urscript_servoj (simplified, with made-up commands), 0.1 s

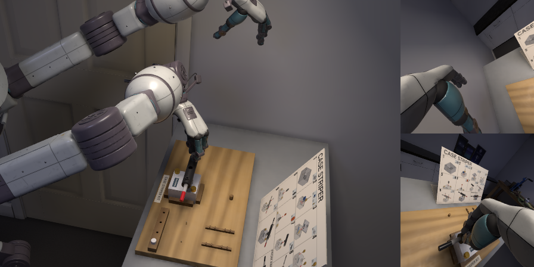R joints 155 9 -114 86 94 -103 136, 785 26 165, 2 -2 -100, 37 -93 3, 2, tips 21 47 153, 33 64 153, 9 75 156. L joints 149 12 -67 37 53 -105 9, 940 195 477, -16 34 -93, -99 -4 16, 119, tips 21 14 152, 30 -130 154, 6 -130 154. Torso joints 294. Base. Camera 548 -1090 1157, 17 76 -63, 98 -17 6
right: servoj([2.7026, 0.1608, -1.9816, 1.5033, 1.6359, -1.8062, 2.3652])
right: rq_move(251)
right: set_thumb([0.021, 0.047, 0.153])
right: set_index([0.033, 0.064, 0.153])
right: set_middle([0.009, 0.075, 0.156])
left: servoj([2.6060, 0.2037, -1.1613, 0.6541, 0.9189, -1.8370, 0.1605])
left: rq_move(0)
left: set_thumb([0.021, 0.014, 0.152])
left: set_index([0.030, -0.130, 0.154])
left: set_middle([0.006, -0.130, 0.154])
set_torso([0.294])
set_base([0.000, 0.000, 0.0000])

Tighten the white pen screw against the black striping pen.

right: servoj([2.7053, 0.1669, -1.9803, 1.5179, 1.6263, -1.7981, 2.3598])
right: rq_move(255)
right: set_thumb([0.022, 0.050, 0.152])
right: set_index([0.033, 0.065, 0.153])
right: set_middle([0.009, 0.071, 0.154])
left: servoj([2.6063, 0.2039, -1.1612, 0.6558, 0.9189, -1.8380, 0.1615])
left: set_thumb([0.021, 0.013, 0.152])
set_base([0.000, 0.000, 0.0002])
